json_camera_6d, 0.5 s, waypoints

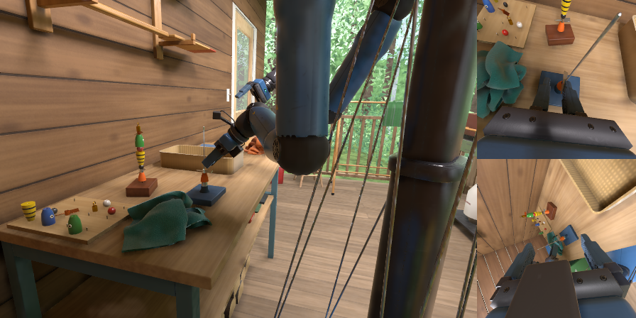R 25 -226 1108, -70 68 -22, 45 67 59, 94. L -95 9 855, -69 62 37, 30 -22 93, 26. Base. Camera 348, 2 -97 -24
{"right": {"position": [0.025, -0.226, 1.108], "rotation": [-0.549, -0.314, 0.775, 0.453, 0.667, 0.591], "gripper": 0.094}, "left": {"position": [-0.095, 0.009, 0.855], "rotation": [-0.660, -0.750, 0.035, 0.299, -0.220, 0.929], "gripper": 0.026}, "base": [0.000, 0.000, 0.000]}

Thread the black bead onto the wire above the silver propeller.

{"right": {"position": [0.024, -0.226, 1.108], "rotation": [-0.549, -0.313, 0.775, 0.454, 0.667, 0.591], "gripper": 0.094}, "left": {"position": [-0.285, 0.013, 0.790], "rotation": [-0.684, -0.727, -0.062, 0.160, -0.233, 0.959], "gripper": 0.028}, "base": [0.000, 0.000, 0.000]}
